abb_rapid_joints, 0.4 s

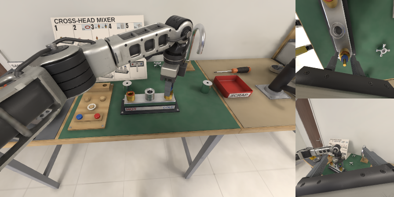R joints 23 51 50 130 -76 85 -5, 335 -317 389, 79 62 -7, 62 -78 11, 110. L joints 87 -10 -80 51 -99 96 127, 498 -90 86, 0 0 -100, 92 -40 0, 38. Torso joints 373. Base. Head -1 44. Camera 122 -1 400, 72 -1 -69, -2 -100 0
T_ROB_R: MoveAbsJ [23.0,50.8,50.4,129.9,-76.3,84.5,-4.9], vmax, fine, tool0;
T_ROB_R: g_MoveTo 110.0;
T_ROB_L: MoveAbsJ [87.3,-10.2,-80.3,51.1,-98.6,96.1,127.0], vmax, fine, tool0;
T_ROB_L: g_MoveTo 38.2;
Set_torso [372.6];
Set_base [0.0,0.0,0.0];
Set_head [-1.0,43.9];

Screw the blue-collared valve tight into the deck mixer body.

T_ROB_L: MoveAbsJ [87.2,-10.2,-80.1,51.1,-98.8,96.2,135.5], vmax, fine, tool0;
